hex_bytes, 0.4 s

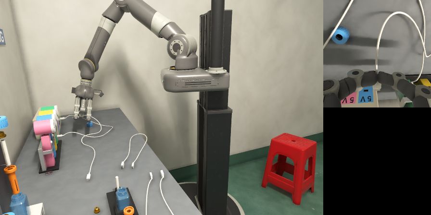R -455 372 1154, -21 95 -22, 38 -12 -92, 0, tips 0 -11 158, 30 123 159, 0 9 161, -30 125 156. Base. Camera 462, -1 28 96, 100 4 0

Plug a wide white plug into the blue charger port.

62D6B8A568158A782AFFF800800800800800800800800800800800800800800800
